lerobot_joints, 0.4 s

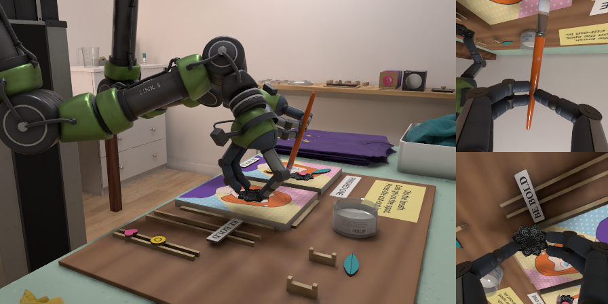R joints -35 12 100 -31 -86 -132, 514 14 849, 0 0 -100, -95 30 0, 38, tips 0 -28 130, 12 27 131, -12 27 131. L joints -10 -19 124 -44 -40 -59, 551 156 941, 86 -38 -34, 41 91 0, 3, tips 0 11 128, 12 -10 130, -12 -10 130. Torso joints 594. Base. Camera 807 -587 1101, -48 84 -25, 87 50 0
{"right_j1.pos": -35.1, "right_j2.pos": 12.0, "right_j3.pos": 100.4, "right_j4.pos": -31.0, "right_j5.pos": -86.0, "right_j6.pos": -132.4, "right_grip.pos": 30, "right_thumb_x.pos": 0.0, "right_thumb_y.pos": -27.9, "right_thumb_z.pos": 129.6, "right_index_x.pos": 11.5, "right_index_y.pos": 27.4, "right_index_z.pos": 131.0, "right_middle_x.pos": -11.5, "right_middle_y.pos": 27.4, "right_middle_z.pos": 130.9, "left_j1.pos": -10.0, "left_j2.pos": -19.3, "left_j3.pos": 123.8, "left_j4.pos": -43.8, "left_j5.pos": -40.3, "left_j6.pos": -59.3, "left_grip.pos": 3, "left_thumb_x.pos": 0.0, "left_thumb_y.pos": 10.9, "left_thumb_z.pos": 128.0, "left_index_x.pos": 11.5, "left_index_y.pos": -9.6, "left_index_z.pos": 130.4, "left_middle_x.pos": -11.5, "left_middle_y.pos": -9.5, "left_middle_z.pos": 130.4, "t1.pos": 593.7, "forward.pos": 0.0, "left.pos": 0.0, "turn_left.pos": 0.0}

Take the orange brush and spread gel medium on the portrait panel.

{"right_j1.pos": -41.4, "right_j2.pos": 17.2, "right_j3.pos": 89.0, "right_j4.pos": -35.2, "right_j5.pos": -86.5, "right_j6.pos": -120.5, "right_grip.pos": 19, "right_thumb_x.pos": 0.0, "right_thumb_y.pos": -17.4, "right_thumb_z.pos": 125.7, "right_index_x.pos": 11.5, "right_index_y.pos": 19.2, "right_index_z.pos": 128.1, "right_middle_x.pos": -11.5, "right_middle_y.pos": 18.2, "right_middle_z.pos": 127.1, "left_j1.pos": 2.4, "left_j2.pos": -19.6, "left_j3.pos": 125.3, "left_j4.pos": -27.4, "left_j5.pos": -34.3, "left_j6.pos": -75.9, "left_grip.pos": 0, "left_thumb_x.pos": 0.0, "left_thumb_y.pos": 2.5, "left_thumb_z.pos": 124.5, "left_index_x.pos": 11.5, "left_index_y.pos": 2.2, "left_index_z.pos": 122.4, "left_middle_x.pos": -11.5, "left_middle_y.pos": 0.5, "left_middle_z.pos": 123.9, "t1.pos": 593.7, "forward.pos": 0.0, "left.pos": 0.0, "turn_left.pos": 0.0}
